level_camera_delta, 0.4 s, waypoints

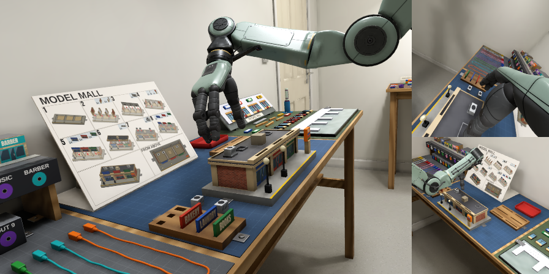R 36 133 694, 15 98 -11, -57 -1 -82, 114, tips 19 -11 148, 30 123 150, 7 119 150, -13 49 80. Base. Camera 281, -2 21 98, 99 10 0

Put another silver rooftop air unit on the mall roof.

R498500499500504500495t500504501i501494500m501497500r500500500 B500500500
